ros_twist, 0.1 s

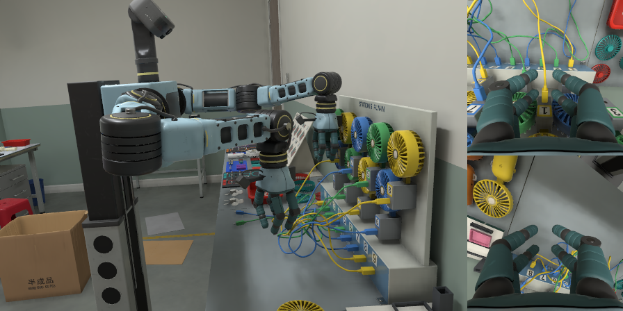R 375 -317 963, 0 0 -100, -48 88 0, 20, tips 19 -18 131, 19 18 131, -19 18 131, -19 -18 131. L 566 24 1030, -4 0 -100, -2 100 0, 21, tips 18 18 131, 19 -18 131, -19 -18 131, -19 18 131. Base. Camera 304 -1063 1288, -2 98 -22, 100 0 -7

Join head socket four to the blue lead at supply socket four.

right_twist: {linear: {x: 0.000, y: 0.000, z: 0.000}, angular: {x: 0.00, y: 0.00, z: 0.00}}
right_gripper: {position: 0.021}
right_thumb: {thumb_x: 0.000, thumb_y: 0.000, thumb_z: 0.000}
right_index: {index_x: 0.000, index_y: 0.000, index_z: 0.000}
right_middle: {middle_x: 0.000, middle_y: 0.000, middle_z: 0.000}
right_ring: {ring_x: 0.000, ring_y: 0.000, ring_z: 0.000}
left_twist: {linear: {x: -0.183, y: 0.023, z: 0.049}, angular: {x: -0.01, y: -0.01, z: 0.82}}
left_gripper: {position: 0.015}
left_thumb: {thumb_x: 0.000, thumb_y: 0.040, thumb_z: 0.010}
left_index: {index_x: 0.000, index_y: -0.059, index_z: 0.020}
left_middle: {middle_x: 0.000, middle_y: -0.058, middle_z: 0.020}
left_ring: {ring_x: 0.000, ring_y: 0.058, ring_z: 0.020}
cmd_vel: {linear: {x: 0.000, y: 0.000}, angular: {z: 0.00}}
